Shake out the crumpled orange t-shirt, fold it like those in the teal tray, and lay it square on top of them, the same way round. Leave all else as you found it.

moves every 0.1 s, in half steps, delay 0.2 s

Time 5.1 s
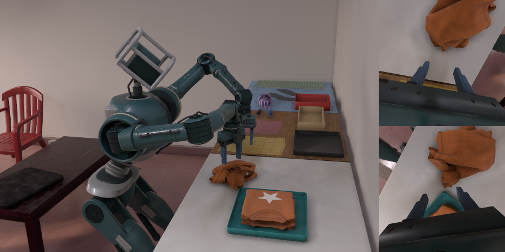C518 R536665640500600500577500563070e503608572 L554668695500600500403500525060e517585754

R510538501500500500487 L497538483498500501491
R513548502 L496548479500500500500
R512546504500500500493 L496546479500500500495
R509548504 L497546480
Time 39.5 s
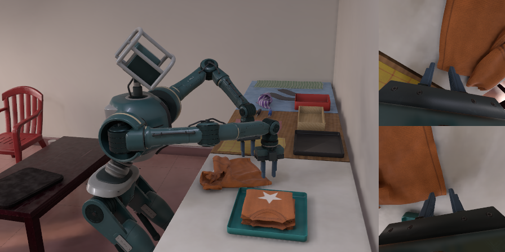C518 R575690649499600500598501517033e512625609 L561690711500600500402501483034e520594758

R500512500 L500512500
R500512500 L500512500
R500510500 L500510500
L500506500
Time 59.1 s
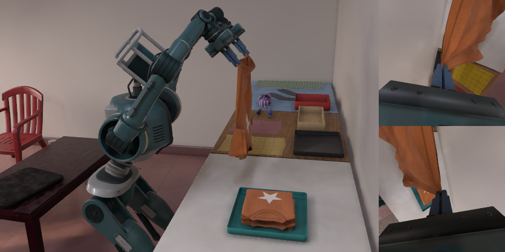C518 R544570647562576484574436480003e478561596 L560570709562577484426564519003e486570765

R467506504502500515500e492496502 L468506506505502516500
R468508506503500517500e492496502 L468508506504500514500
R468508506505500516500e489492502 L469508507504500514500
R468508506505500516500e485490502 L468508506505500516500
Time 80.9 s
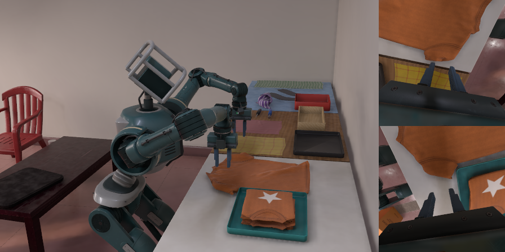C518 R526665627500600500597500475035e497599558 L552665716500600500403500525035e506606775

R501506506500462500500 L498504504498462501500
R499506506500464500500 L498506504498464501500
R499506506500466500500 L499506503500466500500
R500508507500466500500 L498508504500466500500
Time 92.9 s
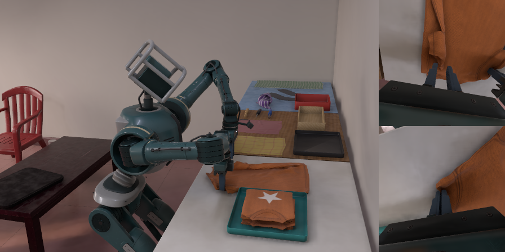C518 R526695637500600501526499597002e512623564 L541675682503600499475500403031e525593750

L548480506498496492500
L564482508496494490500
L575484510495492489500e502512511
L583484512494490487500e504514510
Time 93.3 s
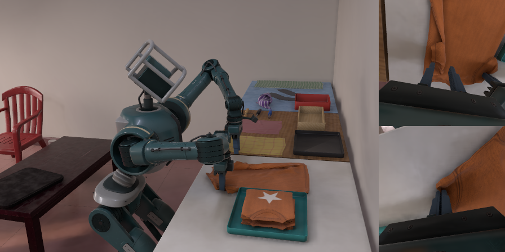C518 R526695637500600501526499597002e512623564 L552671684509600498478500402034e524593752

L587486512494490487500e505512504
L587490512496490486500
L584492514497492488500
L578494513495492489500
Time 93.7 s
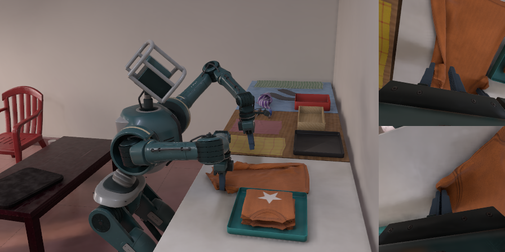C518 R526695637500600501526499597002e512623564 L570668687519598495486498401034e525595753

L569498509495492491500
L566502508496494490500
L561504507496496490500
L559506508496494493500
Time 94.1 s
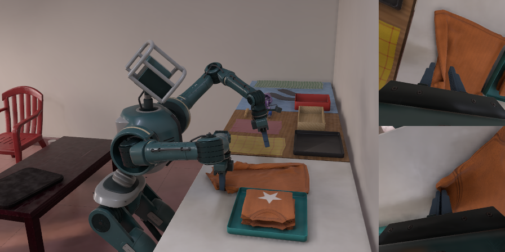C518 R526695637500600501526499597002e512623564 L583668689525597493490496401034e527597751

L559508508496494493500
L559510508496494493500
L557512509496494493500
L556516510499496494500
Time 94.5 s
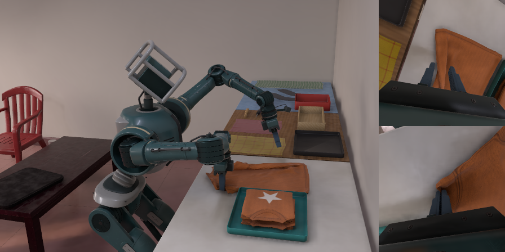C518 R526695637500600501526499597002e512623564 L598670691530595492494493400034e531600749

L555518509499496494500
L554520507497494495500
L554522507495494496500
L549524507497496495500
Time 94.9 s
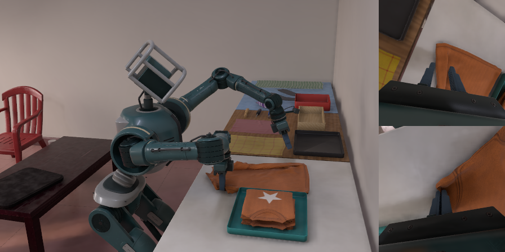C518 R526695637500600501526499597002e512623564 L609674693534594491498491400034e535603745

L529516505
hold
hold
hold
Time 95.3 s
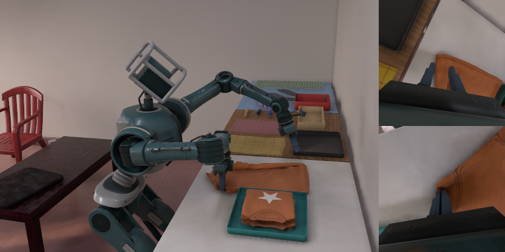C518 R526695637500600501526499597002e512623564 L614677694536593491499491400034e538606743

hold
L501498502
L502496508499498498500
L504492518
L506488529500496496500
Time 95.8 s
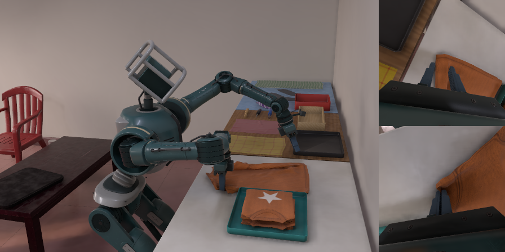C518 R526695637500600501526499597002e512623564 L615676695536593491499490400034e537606744

L507482538501494494500
L505478546500494493500
L504476556499492491500
L504474563499492491500
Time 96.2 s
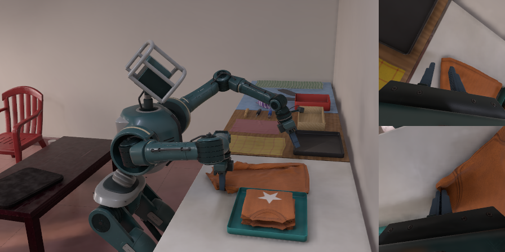C518 R526695637500600501526499597002e512623564 L616672704541591492503490401034e534605749

L501472567498490492500e466492540
L497474572496490490500e461492543
L495474576495490489500e457498548
L491478576495490489500e453506550
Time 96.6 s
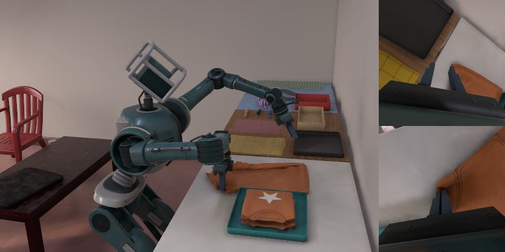C518 R526695637500600501526499597002e512623564 L616667717547588493508488401034e527604758

L486482577494488490500e450514552
L481488573489490490500e448522553
L479494565488490488500e446530554
L477502554486492490500e447540551
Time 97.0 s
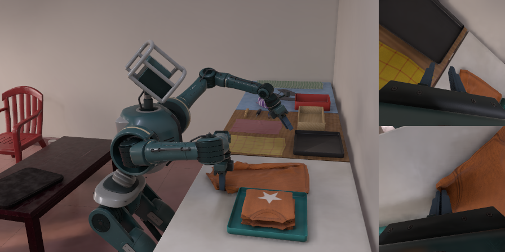C518 R526695637500600501526499597002e512623564 L612663734556583491515480403034e516607769

L476508541485494491500e451550547
L475514525482496490500e454560543
L476520507479500489500e459568537
L479522489477504489500e462572530
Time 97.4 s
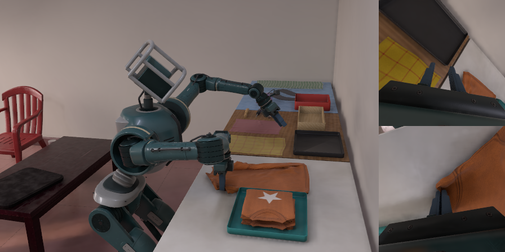C518 R526695637500600501526499597002e512623564 L606665741562576483516467407034e505617780

L483524476475504490500e473578521
L488524470477502493500e482576513
L494528475479500501500e499570506
L501534486483496506500
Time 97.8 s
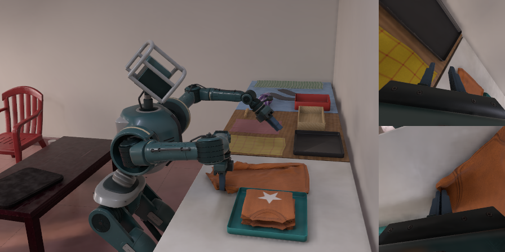C518 R526695637500600501526499597002e512623564 L603669736566569470512451413034e499634785

L505542492484494512500e510554494
L507544489486496516500e517550490
L510540478488498515500e524544485
L510536466489500516500e529538482
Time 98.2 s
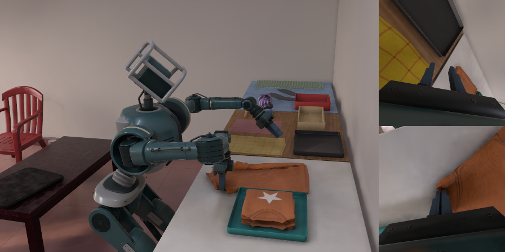C518 R526695637500600500526499597002e512623564 L604677733562570464518442420034e501646783

L510534456491504515500e534532479
L511528446492506514500e539526476
L511524442495508515500e544518473
L511520437498510515500e549508470
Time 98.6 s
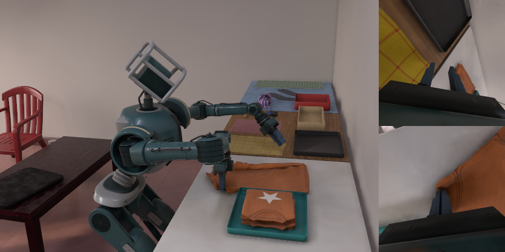C518 R526695637500600500526499597002e512623564 L606685722552574457523439424034e509653779

L511514437501512513500e548504468
L509508438503512512500e550496467
L508504441506512510500e547492466
L509498443508512509500e549480465
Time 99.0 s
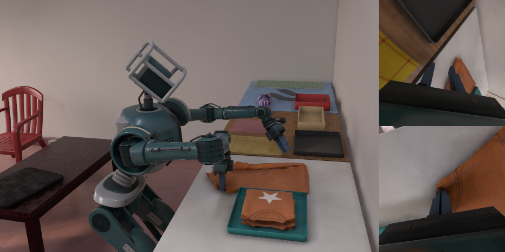C518 R526695637500600500526499597002e512623564 L608688710542578454522442422034e520654772

L510492447510510508500e546474464
L510486456513510506500e545472463
L509482461515510505500e542464465
L511478468517508504500e537462465
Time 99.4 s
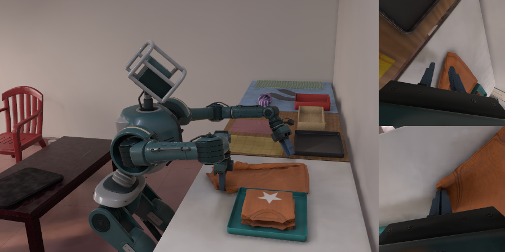C518 R526695637500600500526499597002e512623564 L611685698532585458518451415034e530649764

L511474472518506503500e533458466
L511472479519506500500e528456469
L512468488521504499500e524454474
Re501502502 L510466494520502497500e519452474
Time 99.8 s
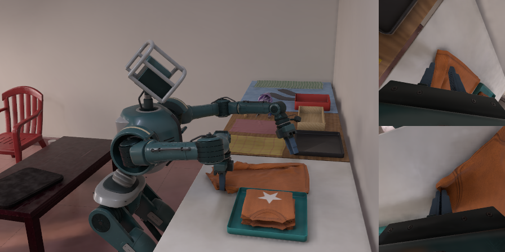C518 R526695637500600501526499597002e512623564 L613679693530590469514463408034e537640757

L512466497518500498500e515452474
L511466503518500498500e511454477
L510466505518500498500e508458479
L507474503518500498500e509458476
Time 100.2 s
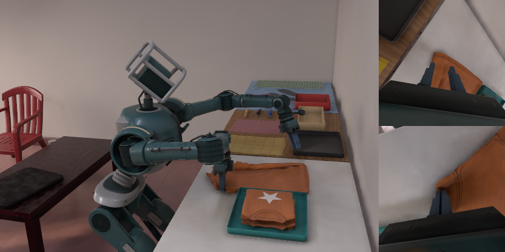C518 R526695637500600501526499597002e512623564 L615672693531593482514476404034e540630751

L504486502519502500500e507466477
L498500501518504503500e509474476
L496510500518504506500
L494514499515504505500e508486479
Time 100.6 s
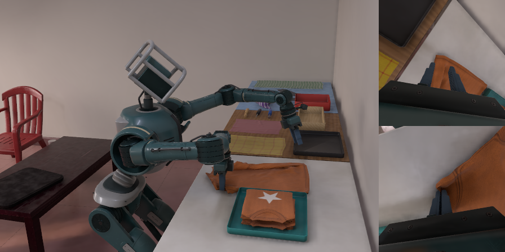C518 R526695637500600501526499597002e512623564 L616670694530595494512490401034e542623747

L494514499512504504500e507488481
L497512499509504504500e507492484
L497510499507502503500e506494487
L497506499504502502500
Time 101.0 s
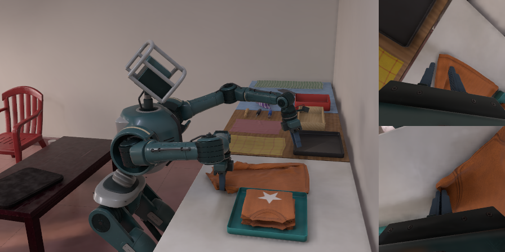C518 R526695637500600501526499597002e512623564 L615672693527596501510498400034e543620743

hold
hold
L500504500
L503514501500498504500
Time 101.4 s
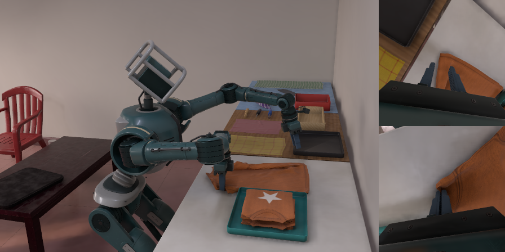C518 R526695637500600501526499597002e512623564 L614673693526597502509500400034e543620742

L504524500499498510500
L504530500497498511500
L503532501499498510500
L504532500499498510500
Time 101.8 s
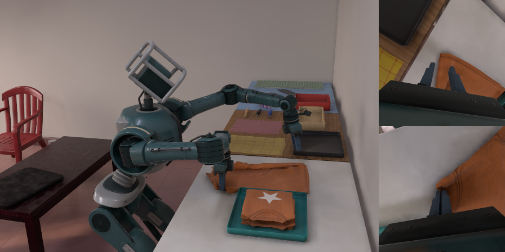C518 R526695637500600501526499597002e512623564 L615678693520598502511500401034e545622740

L504530500499498510500
L504530500499498510500
L504530500499498510500
L504532500499498510500
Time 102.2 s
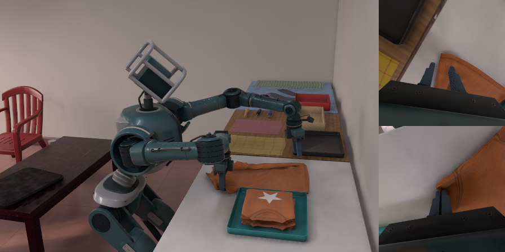C518 R526695637500600500526499597002e512623564 L616684693512599502512500401034e547626736

L503530501499498510500
L503524501
L503516501
L500514500
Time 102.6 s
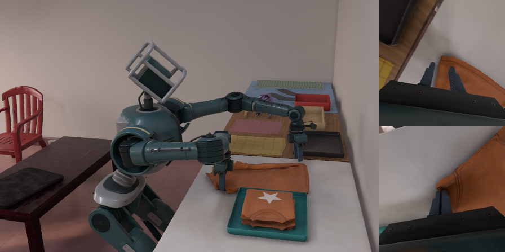C518 R526695637500600501526499597002e512623564 L617689693507600501513500401034e549629732

L500516500
L500514500
L500512500
L500508500
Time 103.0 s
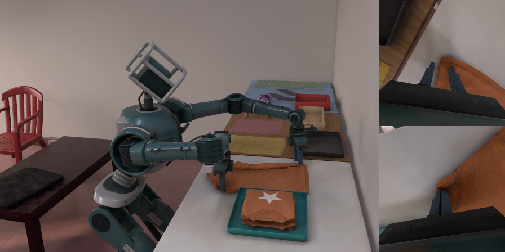C518 R526695637500600501526499597002e512623564 L617693693507600501513500401034e549631732

hold
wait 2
L500502500
L501504502
L501506502
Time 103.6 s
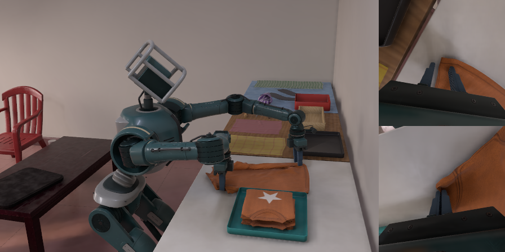C518 R526695637500600501526499597002e512623564 L616694693507600501513500401034e549631732

L502506499
L502506499
L500506500
L500508500
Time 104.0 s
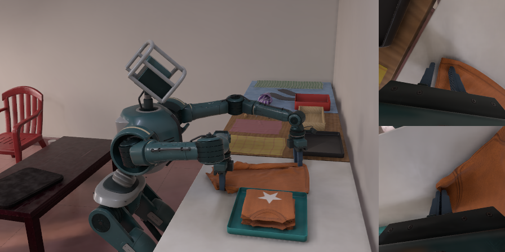C518 R526695637500600501526499597002e512623564 L617695693507600501513500401034e549632732

hold
hold
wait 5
L500508500501500502495
L502508499
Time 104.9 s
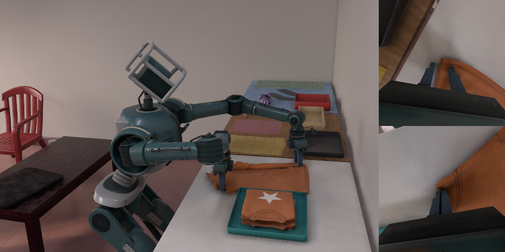C518 R526695637501600501526499597002e512623564 L617695693507600501513500401034e549632732

L502506499501500502495
L501506497
L499508498500500500493
L501508497
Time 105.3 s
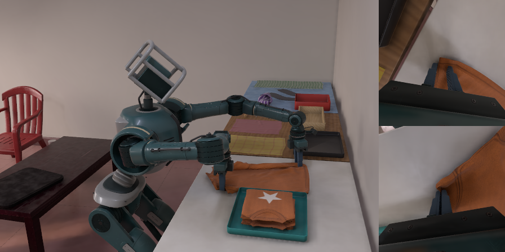C518 R526695637501600501526499597002e512623564 L617695692506600500513500401025e549632731

L500506500503500501496
L502508499
L502508499501500502495
L501506497
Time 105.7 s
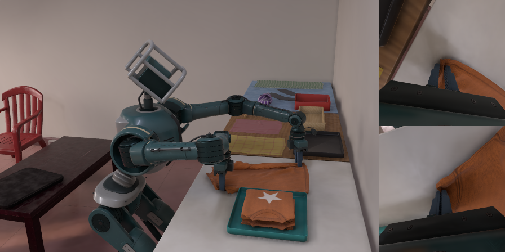C518 R526695637501600501526499597002e512623564 L617695692507600500513500401010e549632731

L499508498503500501497
L501508497
L501506497
L501508497500500500500
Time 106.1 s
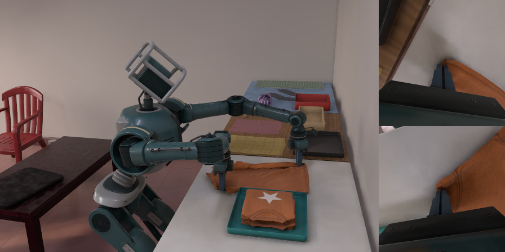C518 R526695637501600501526499597002e512623564 L617695691507600501513500401004e550632730

L501508497
hold
L501506497
hold
hold
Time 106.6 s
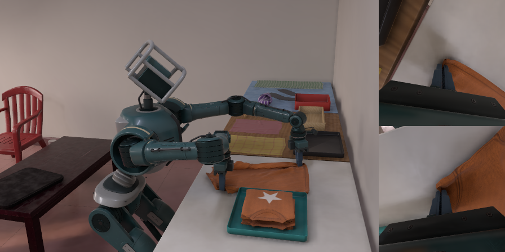C518 R526695637501600501526499597002e512623564 L617695691507600501513500401004e550632730

L500508500
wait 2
L503496498502504499500
L505492497504510500500
L505488497504512500500
L505484497505512497500
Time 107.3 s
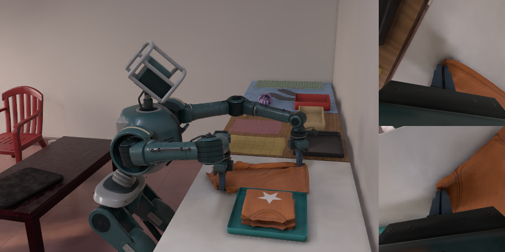C518 R526695637500600501526499597002e512623564 L618694690508600502511501401004e550632728

L507482496505512497500
L506486494505510497500
L506488494505510497500
L504488495505512497500
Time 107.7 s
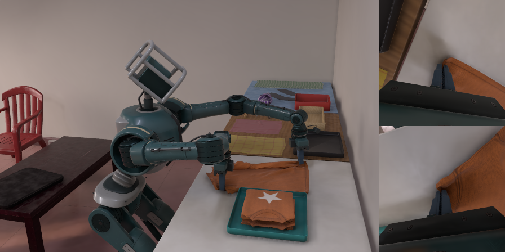C518 R526695637500600501526499597002e512623564 L619691689509599505502504400004e550631727

L504488495503512498500
L503490493505512497500
L501492490510510496500
L501492486512508497500
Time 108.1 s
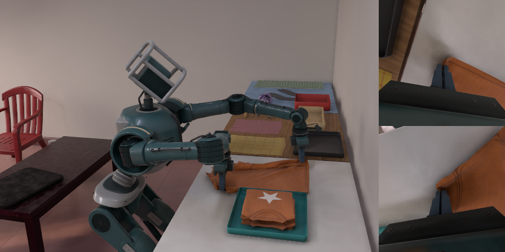C518 R526695637500600501526499597002e512623564 L620688688512599508493508401004e550629725

L500494481514508496500
L499494479516508495500
L497494476516510495500
L496494474514510496500
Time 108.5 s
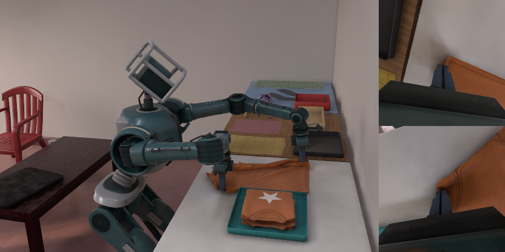C518 R526695637500600501526499597002e512623564 L620687685515598515487517402004e551628721

L496498474514508496500
L494500475516508495500
L493502474517506497500
L493504474517504497500
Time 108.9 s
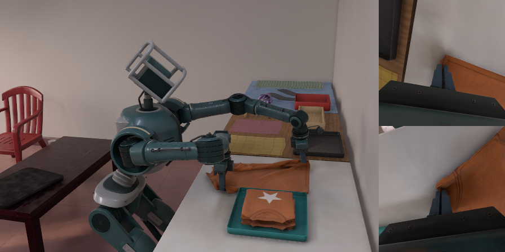C518 R526695637500600501526499597002e512623564 L619685680520595525482528406004e551627715

L493510474518504498500
L493512474520504497500e497502450
L494512475520506497500
L496510482517504497500
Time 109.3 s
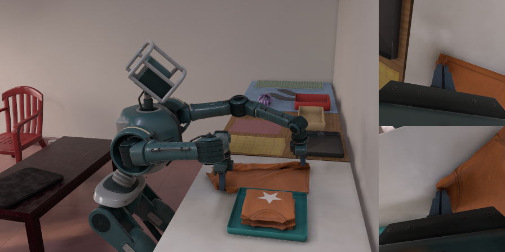C518 R526695637500600500526499597002e512623564 L617687673523590538479543412004e551627705

L495512489513502499500
L498512492511502498500
L499514494508500498500
L500514496508500498500
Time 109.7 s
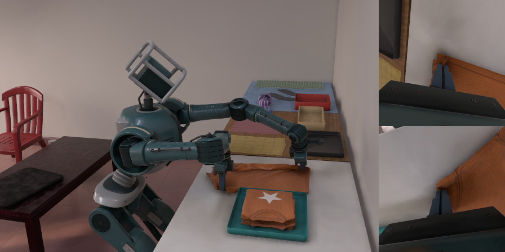C518 R526695637500600501526499597002e512623564 L616689670526585547478552418004e550629698

L499514498508500498500
L499512498506500499500
L499508498504500500500
hold
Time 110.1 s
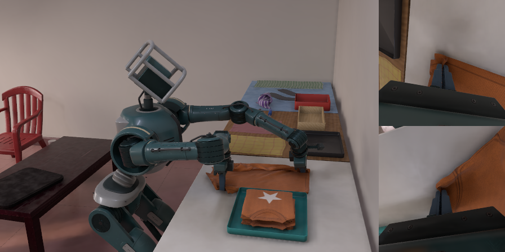C518 R526695637500600501526499597002e512623564 L616692670528582551479557420004e550631695

L500502500
hold
hold
hold
L500500496502500499500
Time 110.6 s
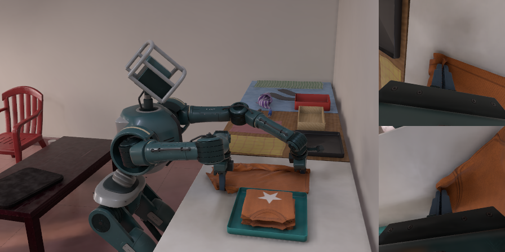C518 R526695637500600501526499597002e512623564 L616692670528581552479558421004e550632694

L499500491
L498500489504500500500
L498500489504500500500
L498500489503500498500
L499500491503500498500
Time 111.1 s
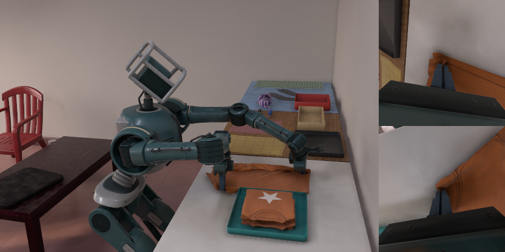C518 R526695637500600501526499597002e512623564 L616692668528580554480560422004e549633691

L500500496
hold
hold
L500500500502500499510
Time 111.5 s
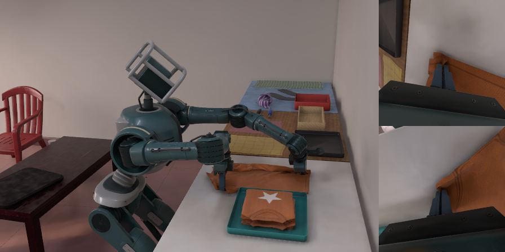C518 R526695637500600501526499597002e512623564 L615692666529578555480561423004e549633690

L499500498502500499515
L499498498
L500498496
L500500496
L500496496
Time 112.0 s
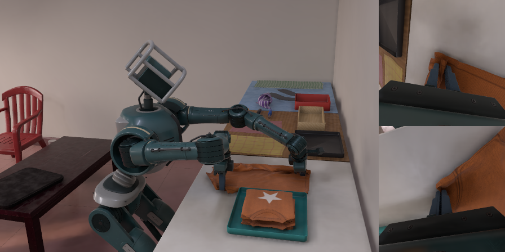C518 R526695637500600501526499597002e512623564 L615691666529578556481562424018e549633689

L499490494497500502500
L496486490492500502500
L495480489492500502500
L494476487492500502500
